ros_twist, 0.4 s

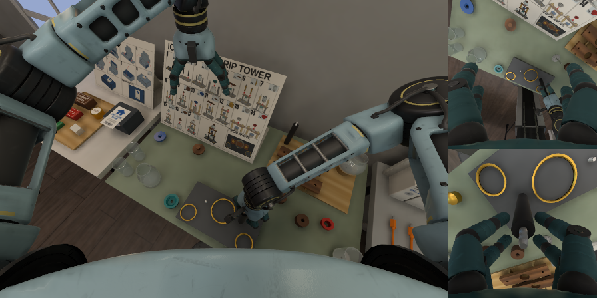R 251 -79 874, 0 0 -100, 83 56 0, 31, tips 18 -24 131, 19 24 131, -19 23 131, -19 -24 131. L 493 60 1163, 0 0 -100, 0 -100 0, 112, tips 19 66 131, 19 -66 131, -19 -66 131, -19 66 131. Base. Head 0 58. Camera 123 0 1454, 53 0 -85, 0 -100 0

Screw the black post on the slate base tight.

right_twist: {linear: {x: 0.001, y: -0.001, z: -0.001}, angular: {x: -0.01, y: 0.00, z: 0.02}}
right_gripper: {position: 0.031}
right_thumb: {thumb_x: 0.000, thumb_y: 0.000, thumb_z: 0.000}
right_index: {index_x: 0.000, index_y: 0.000, index_z: 0.000}
right_middle: {middle_x: 0.000, middle_y: 0.000, middle_z: 0.000}
right_ring: {ring_x: 0.000, ring_y: 0.000, ring_z: 0.000}
left_twist: {linear: {x: 0.000, y: 0.000, z: 0.000}, angular: {x: 0.00, y: 0.00, z: 0.00}}
left_gripper: {position: 0.112}
left_thumb: {thumb_x: 0.000, thumb_y: 0.000, thumb_z: 0.000}
left_index: {index_x: 0.000, index_y: 0.000, index_z: 0.000}
left_middle: {middle_x: 0.000, middle_y: 0.000, middle_z: 0.000}
left_ring: {ring_x: 0.000, ring_y: 0.000, ring_z: 0.000}
cmd_vel: {linear: {x: 0.000, y: 0.000}, angular: {z: 0.000}}
head: {pan: 0.00, tilt: 0.00}
